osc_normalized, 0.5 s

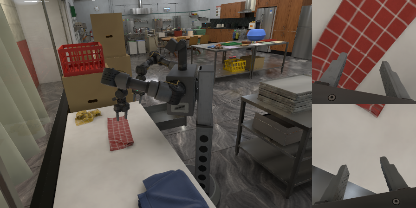R 493 -213 926, 21 16 -97, 95 -26 16, 55. L 497 124 925, 13 -2 -99, -61 -79 -7, 58. Base. Camera -121 1333 1604, 25 -88 -40, -97 -25 -5

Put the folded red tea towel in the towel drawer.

[0.038, 0.385, -0.004, 0.010, 0.065, -0.263, -0.08, 0.188, 0.068, -0.006, -0.024, 0.132, 0.480, -0.11, 0.000, 0.000, 0.000]
